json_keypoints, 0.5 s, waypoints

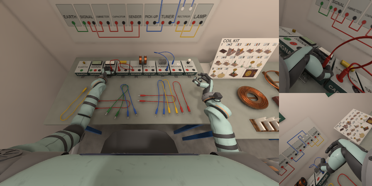R 431 -297 198, 77 64 0, 64 -77 0, 11, tips 14 23 91, 14 57 91, 5 36 62. L 627 207 50, 68 -68 -27, -71 -71 0, 12, tips 15 -22 90, 14 -57 91, 5 -37 59. Base. Head 0 55. Camera 105 0 577, 50 0 -86, 0 -100 0
{"right": {"points": [338.9, -374.0, 198.9, 421.4, -285.5, 198.3, 441.2, -309.5, 198.3], "thumb": [14.4, 22.9, 90.6], "index": [14.3, 56.7, 91.1], "middle": [5.1, 36.5, 62.5]}, "left": {"points": [545.6, 288.6, 83.4, 615.9, 195.7, 50.4, 638.6, 218.5, 50.4], "thumb": [15.2, -22.2, 90.3], "index": [14.3, -56.9, 91.1], "middle": [5.4, -37.0, 59.2]}, "base": [0.0, 0.0, 0.000], "head": [0.001, 0.962]}

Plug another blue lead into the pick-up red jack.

{"right": {"points": [338.9, -373.8, 198.8, 421.3, -285.2, 198.1, 441.4, -309.3, 198.2], "thumb": [14.6, 23.0, 89.9], "index": [14.1, 56.4, 91.1], "middle": [5.1, 36.6, 62.7]}, "left": {"points": [403.4, 349.5, 179.0, 479.7, 257.2, 161.3, 501.1, 280.3, 161.5], "thumb": [14.5, -22.9, 90.1], "index": [13.8, -57.4, 90.9], "middle": [5.4, -36.8, 61.6]}, "base": [0.1, 0.1, 0.000], "head": [0.000, 0.960]}
